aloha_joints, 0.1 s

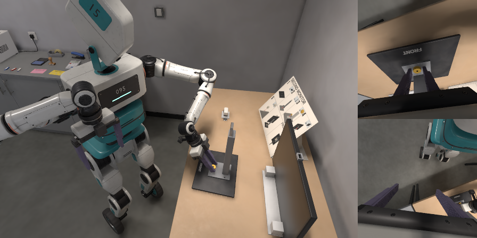R joints 129 55 -97 121 -57 101 -113, 330 -220 341, 0 0 -100, 0 100 0, 128. L joints 79 37 -106 108 41 -79 107, 525 202 39, 49 22 -84, -41 91 0, 37. Torso joints 389. Base. Camera 911 -429 965, -53 55 -65, 73 68 -2
[1.382, 0.646, -1.857, 1.876, 0.716, -1.371, 1.871, 0.29, 2.258, 0.960, -1.685, 2.105, -1.000, 1.755, -1.965, 1.00, 0.389, 0.000, 0.000, 0.000]

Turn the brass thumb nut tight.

[1.334, 0.465, -1.770, 1.667, 0.837, -1.615, 2.169, 0.29, 2.256, 0.961, -1.686, 2.106, -1.001, 1.753, -1.965, 1.00, 0.389, 0.000, 0.000, 0.000]
